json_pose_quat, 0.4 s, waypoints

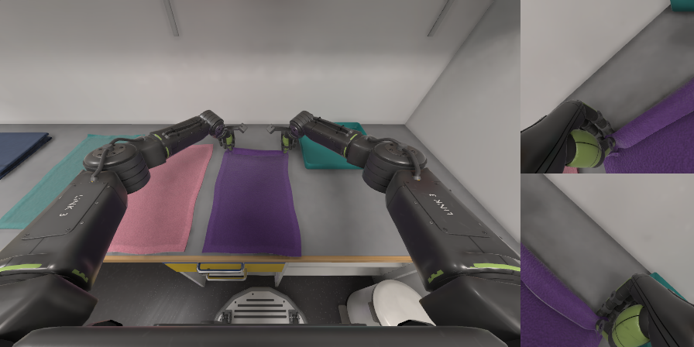R 703 -112 825, -2 0 -100, 99 10 -2, 0, tips 17 36 123, 21 52 126, 5 49 124, -13 54 122, -29 54 110. L 704 135 828, -2 -1 -100, -99 10 2, 0, tips 18 -51 121, 21 -64 126, 3 -55 124, -13 -58 122, -28 -59 110. Base. Head 0 49. Camera 103 0 1347, 66 0 -75, 0 -100 0
{"right": {"position": [0.703, -0.112, 0.825], "rotation": [0.009, -0.669, -0.743, 0.005], "gripper": 0.000, "thumb": [0.017, 0.036, 0.123], "index": [0.021, 0.052, 0.126], "middle": [0.005, 0.049, 0.124], "ring": [-0.013, 0.054, 0.122], "little": [-0.029, 0.054, 0.110]}, "left": {"position": [0.704, 0.135, 0.828], "rotation": [0.010, 0.671, -0.741, -0.003], "gripper": 0.000, "thumb": [0.018, -0.051, 0.121], "index": [0.021, -0.064, 0.126], "middle": [0.003, -0.055, 0.124], "ring": [-0.013, -0.058, 0.122], "little": [-0.028, -0.059, 0.110]}, "base": [0.000, 0.000, 0.000], "head": [-0.001, 0.849]}

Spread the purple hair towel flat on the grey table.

{"right": {"position": [0.705, -0.111, 0.826], "rotation": [0.000, -0.669, -0.743, -0.006], "gripper": 0.038, "thumb": [0.015, 0.020, 0.124], "index": [0.021, 0.073, 0.125], "middle": [0.004, 0.073, 0.125], "ring": [-0.013, 0.072, 0.122], "little": [-0.027, 0.074, 0.109]}, "left": {"position": [0.705, 0.135, 0.828], "rotation": [-0.002, 0.671, -0.741, 0.008], "gripper": 0.039, "thumb": [0.015, -0.020, 0.124], "index": [0.021, -0.073, 0.125], "middle": [0.004, -0.073, 0.125], "ring": [-0.013, -0.072, 0.122], "little": [-0.027, -0.074, 0.109]}, "head": [0.001, 0.849]}
